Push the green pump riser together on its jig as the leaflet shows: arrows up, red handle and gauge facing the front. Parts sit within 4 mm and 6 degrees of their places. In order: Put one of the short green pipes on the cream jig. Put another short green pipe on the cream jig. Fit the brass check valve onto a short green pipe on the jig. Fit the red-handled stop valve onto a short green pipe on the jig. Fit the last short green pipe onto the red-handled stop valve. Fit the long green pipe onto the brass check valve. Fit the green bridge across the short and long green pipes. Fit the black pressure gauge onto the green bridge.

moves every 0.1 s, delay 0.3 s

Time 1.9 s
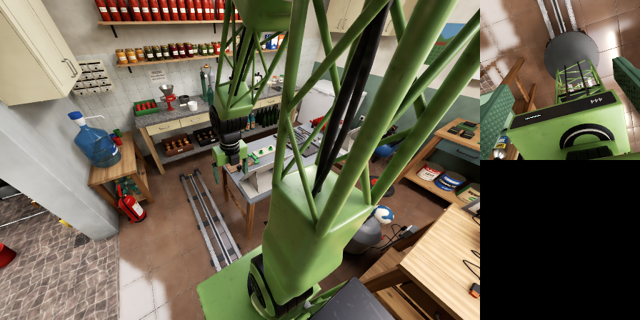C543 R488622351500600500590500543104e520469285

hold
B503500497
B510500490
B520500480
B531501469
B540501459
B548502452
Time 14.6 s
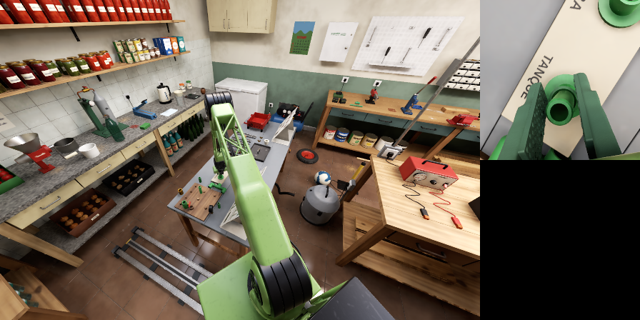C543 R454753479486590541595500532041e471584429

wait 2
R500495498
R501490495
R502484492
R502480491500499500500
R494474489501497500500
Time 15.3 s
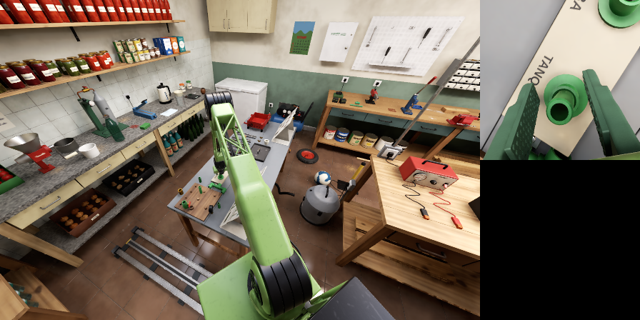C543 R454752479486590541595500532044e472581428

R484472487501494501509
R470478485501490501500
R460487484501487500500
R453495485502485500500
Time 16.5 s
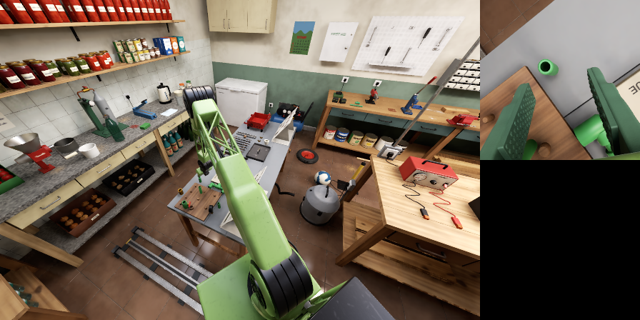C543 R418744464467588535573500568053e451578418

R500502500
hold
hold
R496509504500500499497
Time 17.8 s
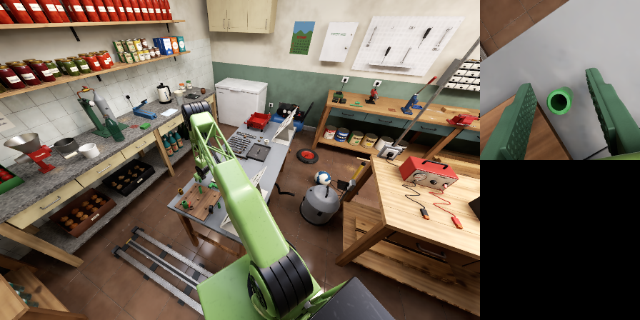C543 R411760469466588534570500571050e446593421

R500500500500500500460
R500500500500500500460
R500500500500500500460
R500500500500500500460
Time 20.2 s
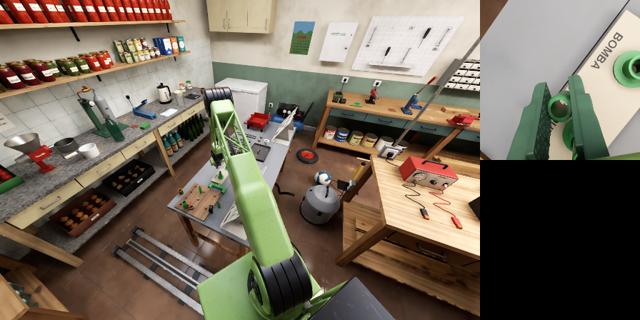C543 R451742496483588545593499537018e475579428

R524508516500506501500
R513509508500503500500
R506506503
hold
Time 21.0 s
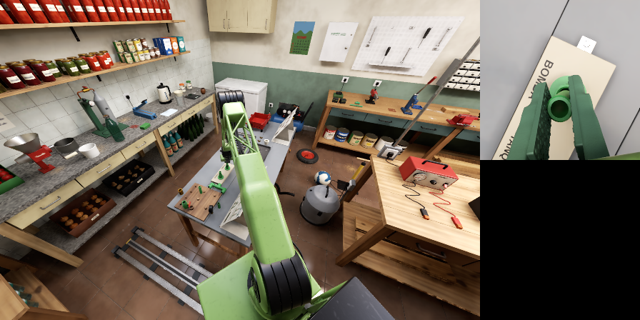C543 R468746506489588547597500524018e485583433

R499504500500500501500
R499505500
R500505500
R500505500
R500506500
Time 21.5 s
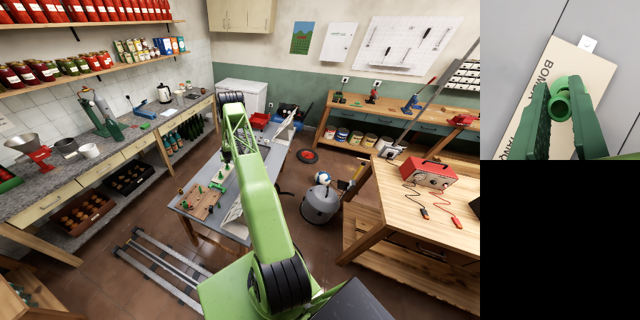C543 R467747506488588547597501524018e485585433

R500506500
R500505500
R500505500
R500506499
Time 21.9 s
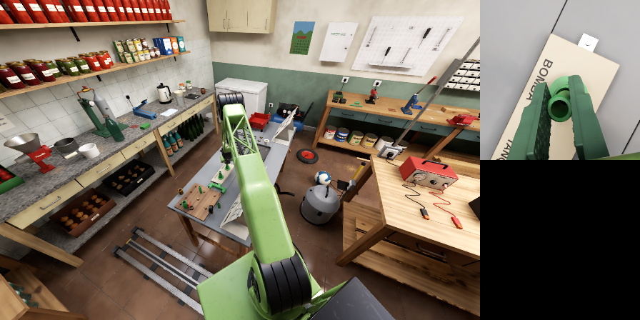C543 R467749506488588547597501524018e485587434

R500505499
R500505499
R500505499
R500505499
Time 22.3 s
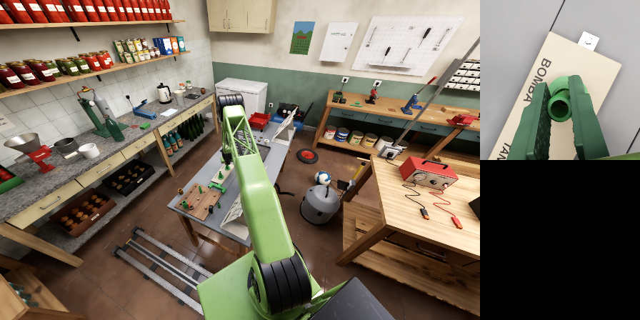C543 R467751506488587547597500524018e485589435

R500503499
hold
hold
R500502500500500500500
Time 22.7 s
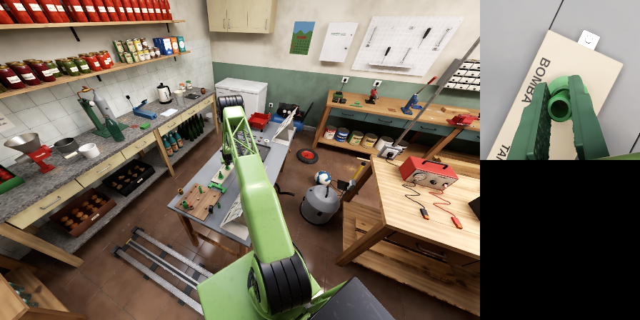C543 R467753507488587547597500524018e485590435

R500501500500500500526
R500500501
hold
hold
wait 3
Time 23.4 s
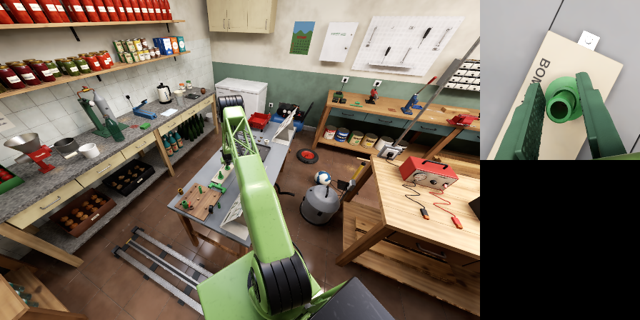C543 R467753507488587547597500524044e485590435

hold
R500495497
R501489493
R501481490
R499477487
R488478480
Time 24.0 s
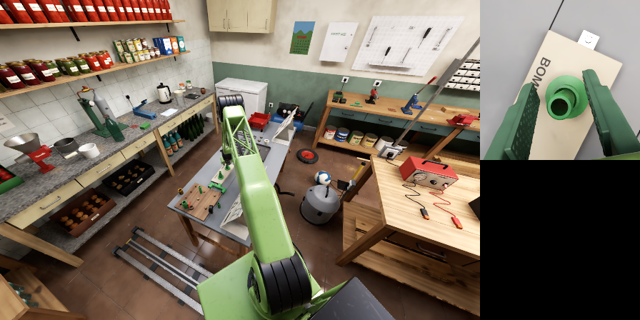C543 R468750505488587547597500524044e485587434

R474480474499499500522
R464486469498498500500
R462490468498498500500
R460494468
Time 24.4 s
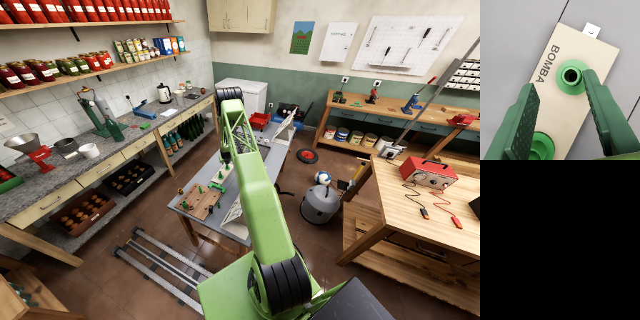C543 R462741497487588547597501525047e481577429

R458496469499499500500
R458498469
R459499470
R458500469
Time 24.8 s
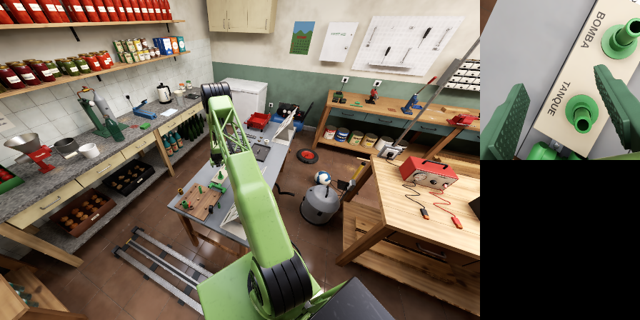C543 R445737483487588545596501527066e466571422

R458501470
R458502470500499501500
R458503470
R458504470500499500500
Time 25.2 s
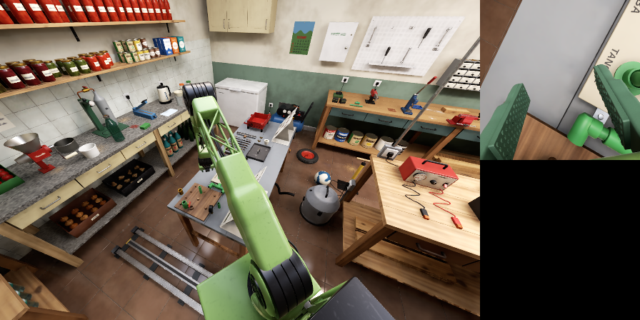C543 R427737470487588545596501527066e450570414

R457506471
R458507472501499500500
R458508472501498500500
R458510471501498500500
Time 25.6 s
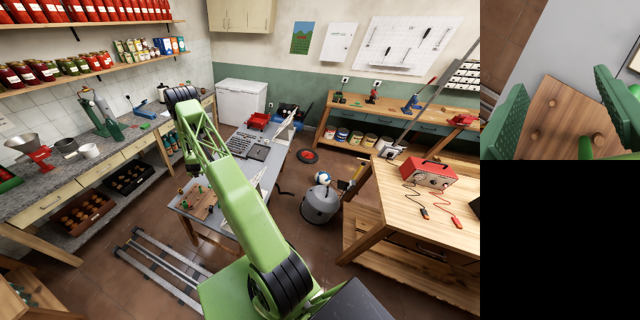C543 R408739457486588545596501528066e434571404

R458512473501498500500
R463516476501498500500
R470518481501498500500
R480517489
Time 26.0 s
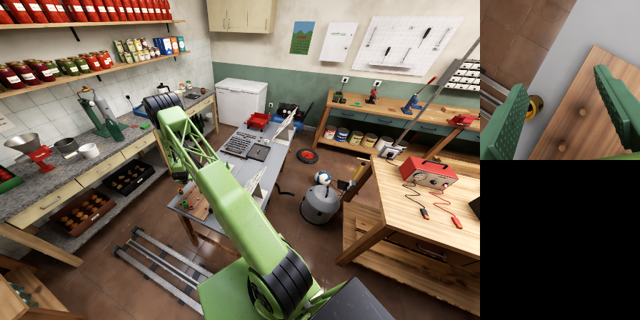C543 R390743444484588546595501531066e418576394

R490514495
R497509498
hold
hold
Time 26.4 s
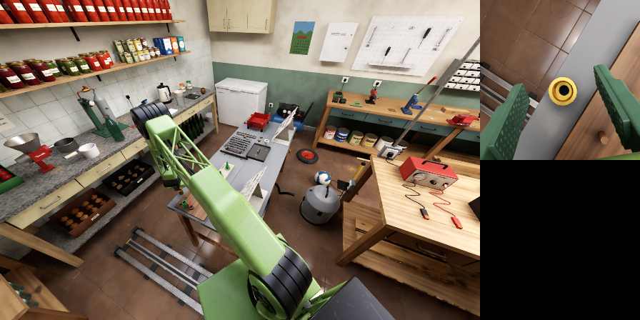C543 R381751439484587546595500532066e410583390

hold
R500510503499500499496
R499520504
R499523504
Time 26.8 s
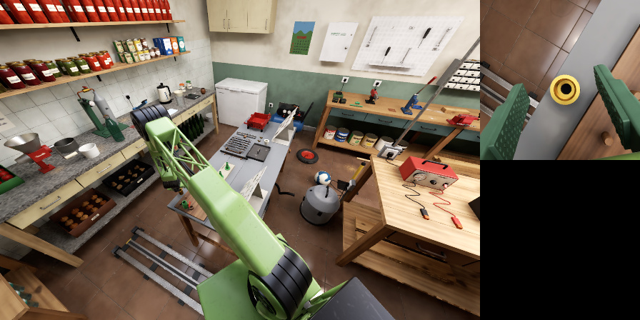C543 R380751439484587546595500533066e409584390

R499519503
R499514503
R500513502
R500509501
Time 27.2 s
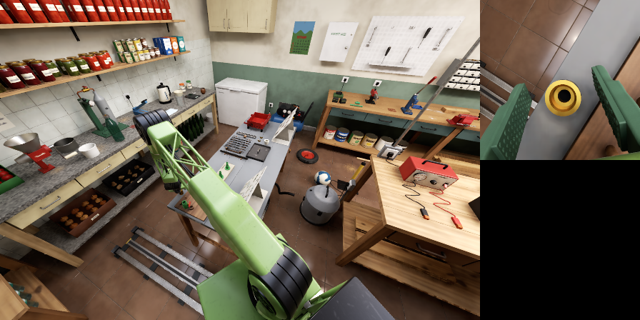C543 R380760440485588545595500533062e408592393

R500506501
hold
hold
R500500500500500500460
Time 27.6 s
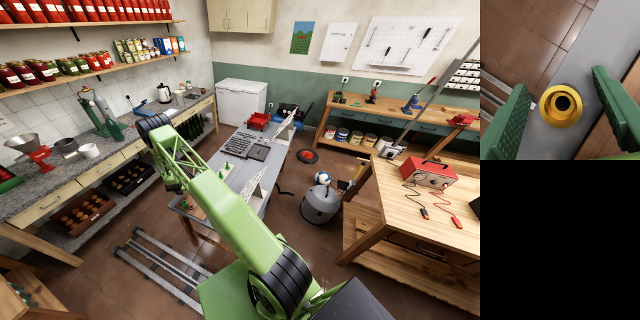C543 R380764441485588545595500533062e407596394

R500500500500500500460
R500500500500500500460
R500500500500500500460
R500500500500500500460
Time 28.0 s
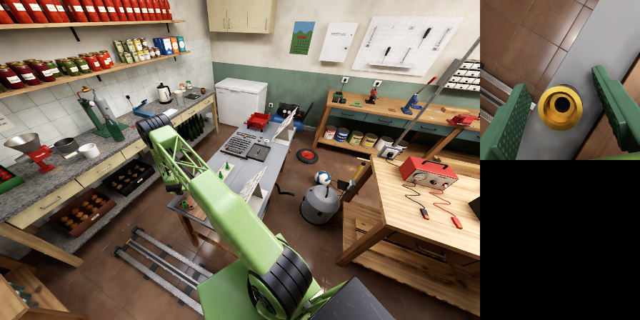C543 R380764441485588545595500533055e408596394

R500500500500500500468
hold
hold
hold
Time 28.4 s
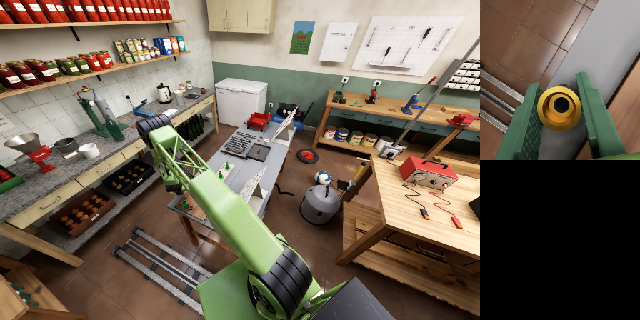C543 R380764441484588545595500533031e408596394

hold
R500494500
R500486500
R500477500
R503471502500499501500
R513468509
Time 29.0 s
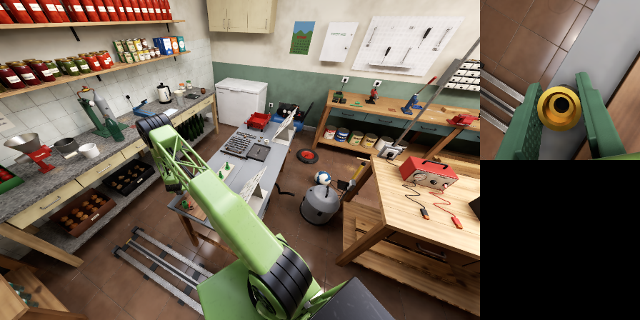C543 R380762441484588545595500533031e408594393

R523467518500499502500
R531471524
R536476527499499502500
R539481529499498502500
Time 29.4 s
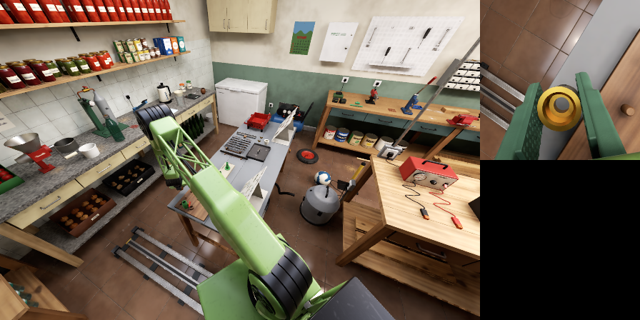C543 R385749445482587545594501534031e415581395

R540484530499497501500
R540486530499497501500
R540487530499497501500
R541489530499496501500
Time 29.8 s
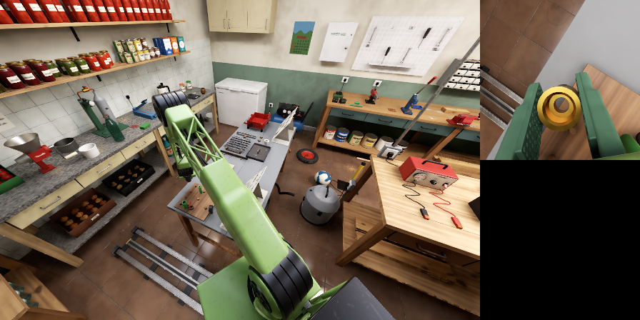C543 R401740457479587544593504537031e432573404

R541491531500496501500
R541492531500496501500
R542493531500496500500
R542494531500496499500
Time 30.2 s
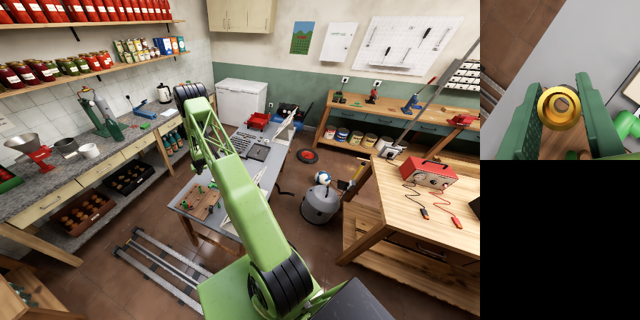C543 R419735471475588542591506542031e451569414

R542495531501496499500
R542496531501496499500
R543498531501497499500
R543501532502498498500
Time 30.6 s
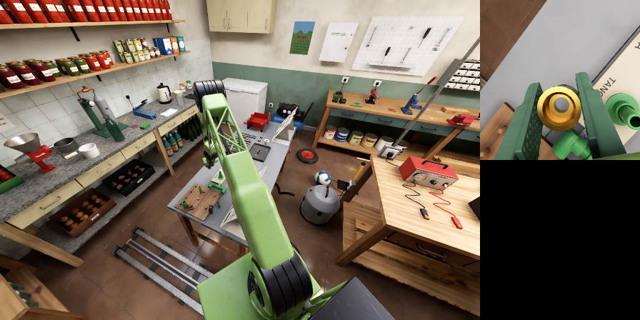C543 R437733484473588540588505547031e469569421

R542504531502498498500
R538508529501499498500
R533511525501500498500
R521512516
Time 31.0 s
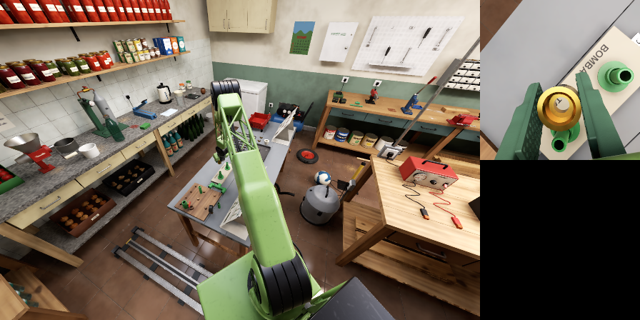C543 R456733498474587541586502551031e484572428

R511511508
R504507503
hold
R500499500
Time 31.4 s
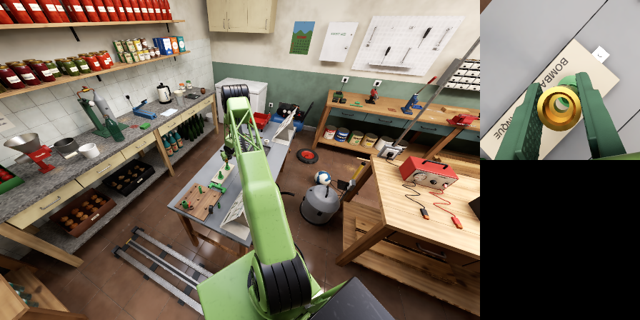C543 R466738505475588541586500551031e492578432

hold
hold
R500501499499499499500
R500504499
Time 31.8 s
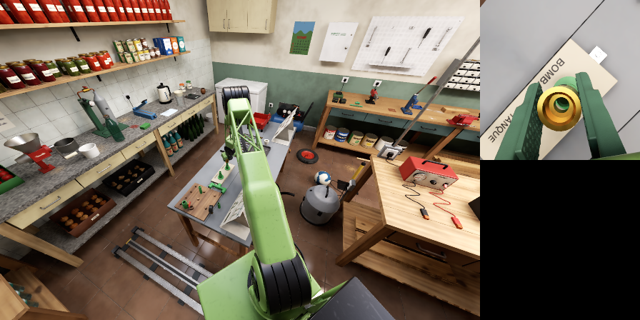C543 R466739506475588542586500551031e492578432

R500505500
R500505500
R500504500
R500505500
